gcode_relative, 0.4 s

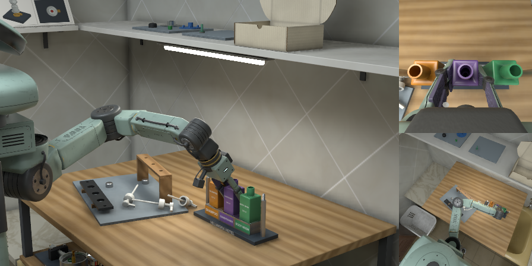R 767 -211 101, 58 1 -82, 2 -100 0, 43. Base. Camera -289 -1495 704, 57 79 -24, 81 -59 0

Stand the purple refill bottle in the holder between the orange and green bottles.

G91 G1 X-0.8 Y-0.4 Z-4.8 A0.0 B0.0 C0.0 S32.0
